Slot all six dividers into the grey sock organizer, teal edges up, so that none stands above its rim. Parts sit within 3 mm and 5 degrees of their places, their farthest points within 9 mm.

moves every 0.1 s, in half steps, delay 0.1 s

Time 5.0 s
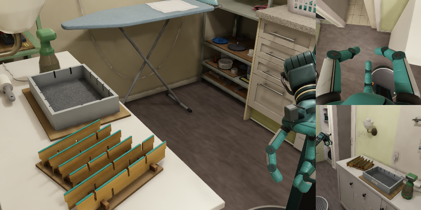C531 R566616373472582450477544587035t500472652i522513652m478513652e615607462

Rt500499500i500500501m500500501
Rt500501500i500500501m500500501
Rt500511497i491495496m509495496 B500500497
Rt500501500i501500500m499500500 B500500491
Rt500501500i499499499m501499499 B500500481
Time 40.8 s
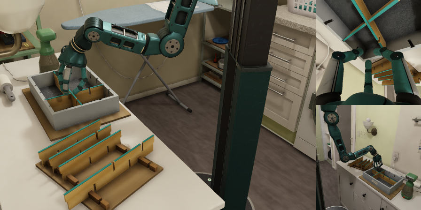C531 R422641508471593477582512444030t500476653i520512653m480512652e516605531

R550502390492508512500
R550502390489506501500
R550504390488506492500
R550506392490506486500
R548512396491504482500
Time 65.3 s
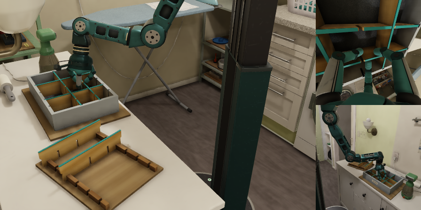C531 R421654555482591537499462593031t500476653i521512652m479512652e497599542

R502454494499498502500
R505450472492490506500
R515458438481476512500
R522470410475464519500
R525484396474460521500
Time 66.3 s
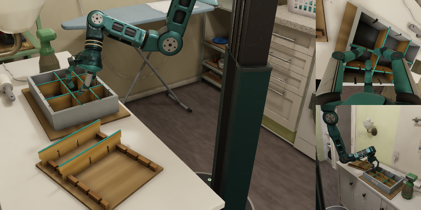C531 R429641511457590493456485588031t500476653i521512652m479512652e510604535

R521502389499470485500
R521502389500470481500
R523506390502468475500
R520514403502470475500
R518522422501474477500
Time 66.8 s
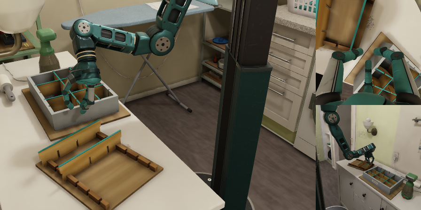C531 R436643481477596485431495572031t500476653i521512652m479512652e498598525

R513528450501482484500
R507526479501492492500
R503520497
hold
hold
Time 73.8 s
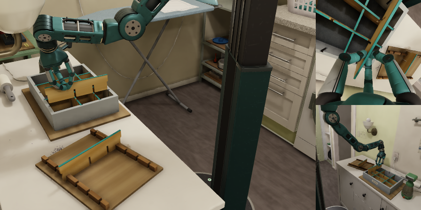C531 R418637513522597503553491416000t500488653i505503651m494503649e477583518

hold
hold
hold
hold
hold
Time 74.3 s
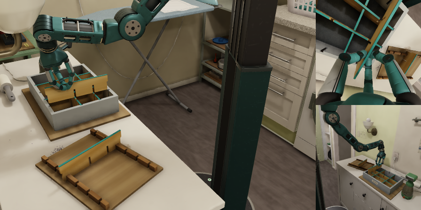C531 R418637513522597503553491416000t500488653i505503651m494503649e477583518

hold
hold
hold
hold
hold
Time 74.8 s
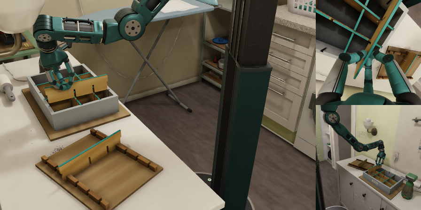C531 R418637513522597503553491416000t500488653i505503651m494503649e477583518

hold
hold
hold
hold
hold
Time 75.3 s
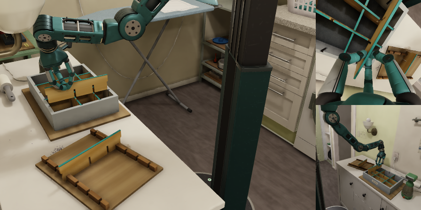C531 R418637513522597503553491416000t500488653i505503651m494503649e477583518

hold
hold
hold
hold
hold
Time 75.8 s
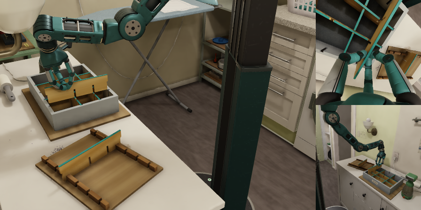C531 R418637513522597503553491416000t500488653i505503651m494503649e477583518

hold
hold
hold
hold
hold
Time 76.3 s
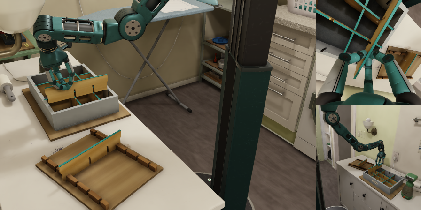C531 R418637513522597503553491416000t500488653i505503651m494503649e477583518

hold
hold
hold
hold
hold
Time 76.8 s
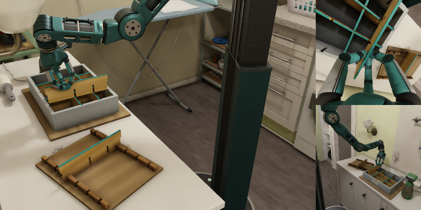C531 R418637513522597503553491416000t500488653i505503651m494503649e477583518

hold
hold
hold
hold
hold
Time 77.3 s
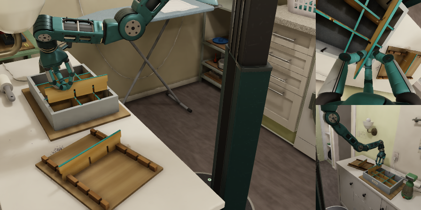C531 R418637513522597503553491416000t500488653i505503651m494503649e477583518

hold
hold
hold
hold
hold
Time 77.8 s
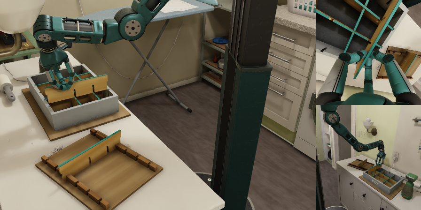C531 R418637513522597503553491416000t500488653i505503651m494503649e477583518

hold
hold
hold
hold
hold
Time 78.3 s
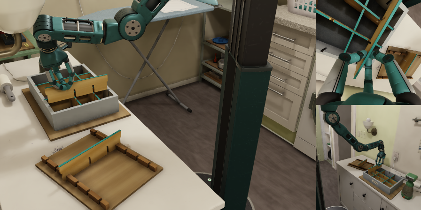C531 R418637513522597503553491416000t500488653i505503651m494503649e477583518

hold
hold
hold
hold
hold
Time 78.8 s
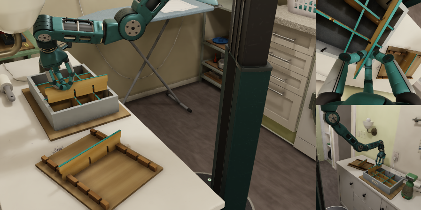C531 R418637513522597503553491416000t500488653i505503651m494503649e477583518

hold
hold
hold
R500502500
R502506501502500501500
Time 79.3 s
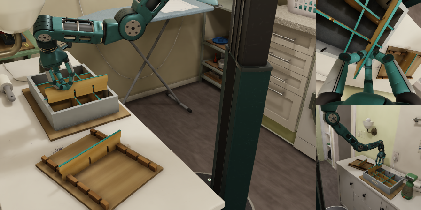C531 R418638513522597503553491416000t500488653i505503651m494503649e477583518

R502510501501500503500
R503512499499500502500
R502508501
R503504503
R502506501501500498500
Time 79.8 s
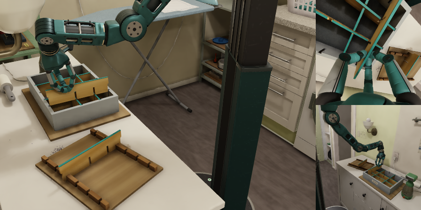C531 R418640513521598503553491416000t500488653i505503651m494503649e478584518

R498512499503500497500
R496522499503500497500
R499530497
R501528498
R500522500
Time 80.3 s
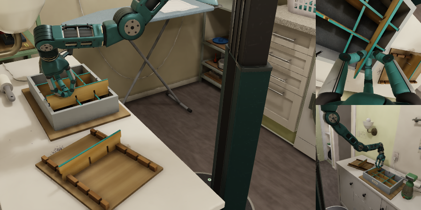C531 R418645513523597505553492415000t500488653i505503651m494503649e476582517

R498516499
R498514499
R500510500
R500508500
hold
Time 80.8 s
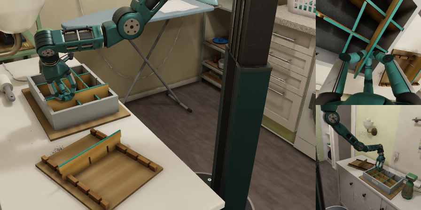C531 R418649513523597505553492415000t500488653i505503651m494503649e476582517

hold
hold
hold
hold
hold
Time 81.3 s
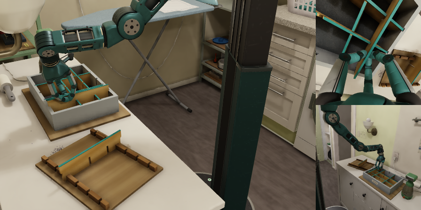C531 R418649513523597505553492415000t500488653i505503651m494503649e476582517

hold
hold
hold
hold
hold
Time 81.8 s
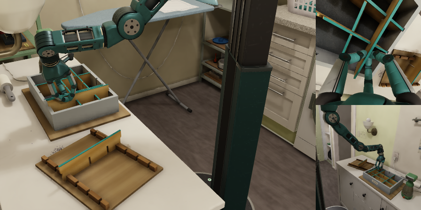C531 R418649513523597505553492415000t500488653i505503651m494503649e476582517

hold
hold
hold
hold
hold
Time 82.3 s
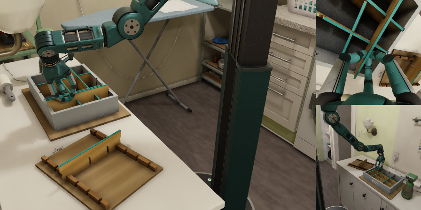C531 R418649513523597505553492415000t500488653i505503651m494503649e476582517

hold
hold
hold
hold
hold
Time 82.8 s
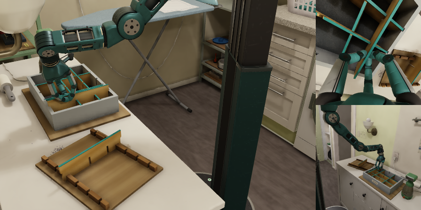C531 R418649513523597505553492415000t500488653i505503651m494503649e476582517

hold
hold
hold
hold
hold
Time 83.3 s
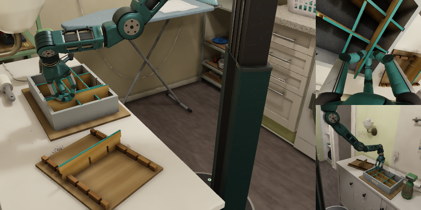C531 R418649513523597505553492415000t500488653i505503651m494503649e476582517

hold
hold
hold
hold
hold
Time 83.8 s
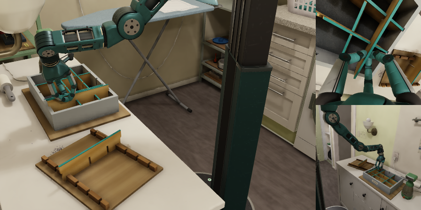C531 R418649513523597505553492415000t500488653i505503651m494503649e476582517

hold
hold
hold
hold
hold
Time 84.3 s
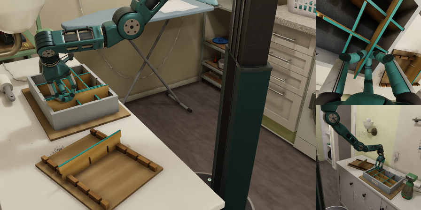C531 R418649513523597505553492415000t500488653i505503651m494503649e476582517

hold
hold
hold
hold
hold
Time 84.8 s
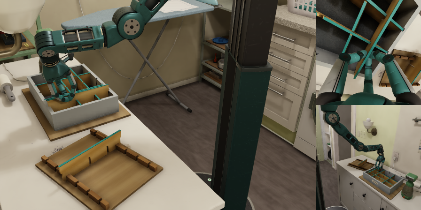C531 R418649513523597505553492415000t500488653i505503651m494503649e476582517

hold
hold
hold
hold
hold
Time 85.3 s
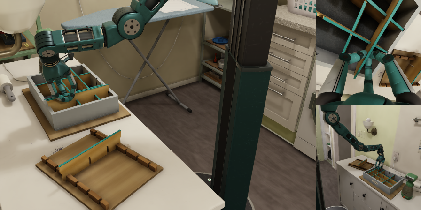C531 R418649513523597505553492415000t500488653i505503651m494503649e476582517

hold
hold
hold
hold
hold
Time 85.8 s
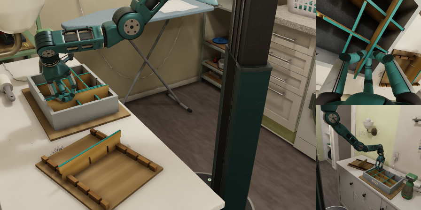C531 R418649513523597505553492415000t500488653i505503651m494503649e476582517

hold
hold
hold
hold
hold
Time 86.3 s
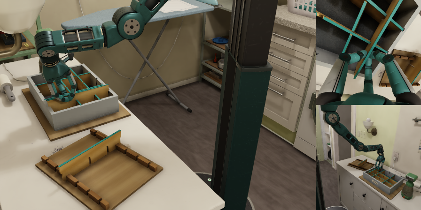C531 R418649513523597505553492415000t500488653i505503651m494503649e476582517

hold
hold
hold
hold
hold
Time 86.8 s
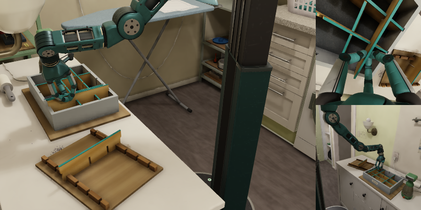C531 R418649513523597505553492415000t500488653i505503651m494503649e476582517

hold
R500502500504500501500
R503504499507500504500
R503510499508500507500
R503516499508500507500
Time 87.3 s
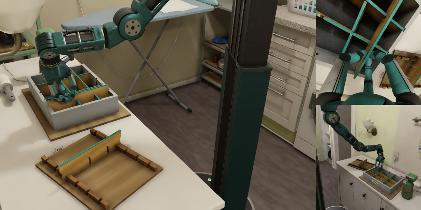C531 R418650513520598509553497415000t500488653i505503651m494503649e477583516

R503522499507500504500
R502528501
R500526500
R500520500
R502514501
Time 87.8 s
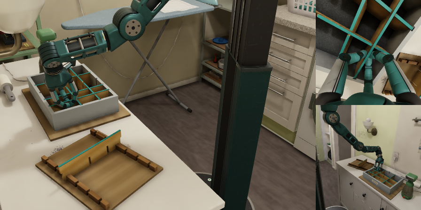C531 R418655513518598512553501415000t500488653i505503651m495503649e476582515

R502516501500500500500
hold
hold
R502508501
R502504501
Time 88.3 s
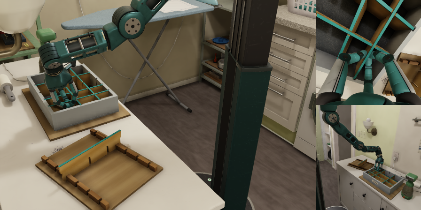C531 R418656513517598512553501415000t500488653i505503651m495503649e476581514

R502502501
hold
hold
hold
hold
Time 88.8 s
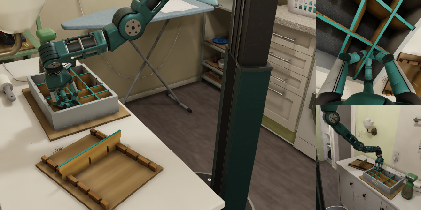C531 R418655513518598512553501415000t500488653i505503651m495503649e476582514

hold
hold
hold
hold
hold
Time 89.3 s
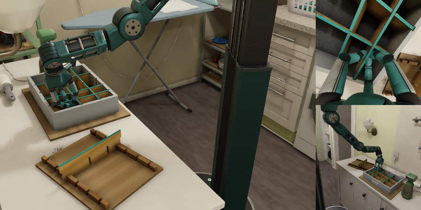C531 R418655513518598512553501415000t500488653i505503651m495503649e476582514

hold
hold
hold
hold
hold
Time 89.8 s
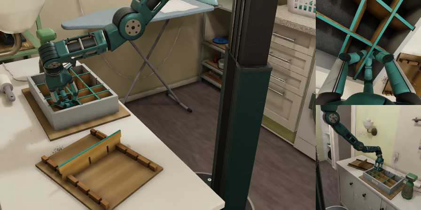C531 R418655513518598512553501415000t500488653i505503651m495503649e476582514

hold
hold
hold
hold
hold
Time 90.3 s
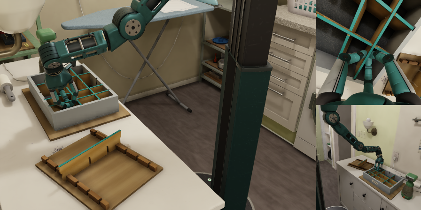C531 R418655513518598512553501415000t500488653i505503651m495503649e476582514

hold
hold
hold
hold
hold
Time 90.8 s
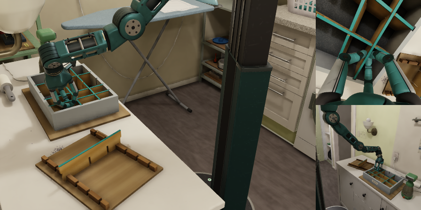C531 R418655513518598512553501415000t500488653i505503651m495503649e476582514

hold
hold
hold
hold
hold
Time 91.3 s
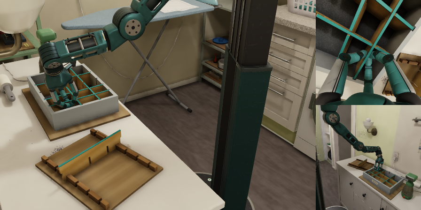C531 R418655513518598512553501415000t500488653i505503651m495503649e476582514

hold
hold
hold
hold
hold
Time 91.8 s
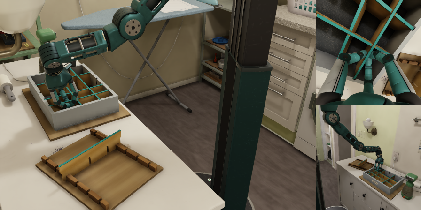C531 R418655513518598512553501415000t500488653i505503651m495503649e476582514

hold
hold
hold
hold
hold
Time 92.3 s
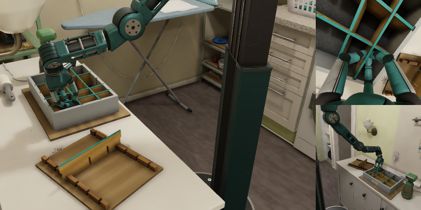C531 R418655513518598512553501415000t500488653i505503651m495503649e476582514

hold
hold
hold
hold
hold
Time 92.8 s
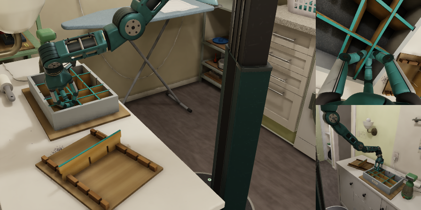C531 R418655513518598512553501415000t500488653i505503651m495503649e476582514

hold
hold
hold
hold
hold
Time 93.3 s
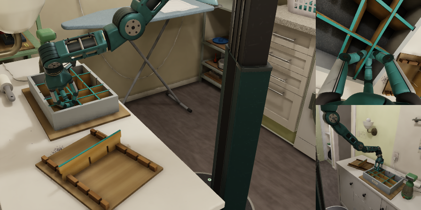C531 R418655513518598512553501415000t500488653i505503651m495503649e476582514

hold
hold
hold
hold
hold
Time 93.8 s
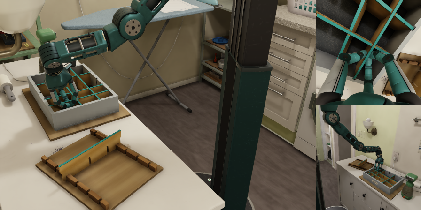C531 R418655513518598512553501415000t500488653i505503651m495503649e476582514

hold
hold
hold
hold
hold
